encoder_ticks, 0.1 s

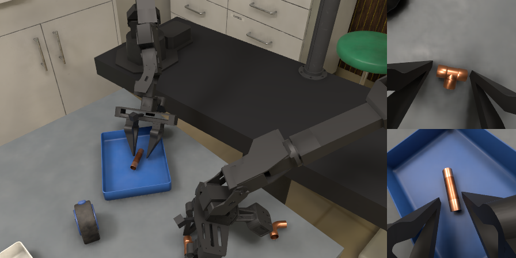R joints 49 17 123 106 -14 92, 390 -159 15, 55 27 -79, 45 -90 0, 32. L joints 39 40 75 5 43 167, 510 94 12, 25 -28 -93, -75 -66 0, 56. Camera 815 356 663, -58 -48 -66, -64 77 0
2610,2245,3451,3251,1885,3098,32,2487,2508,2900,2110,2540,3944,56

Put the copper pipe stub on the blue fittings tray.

2611,2223,3454,3316,1872,3029,32,2487,2494,2901,2110,2555,3948,56
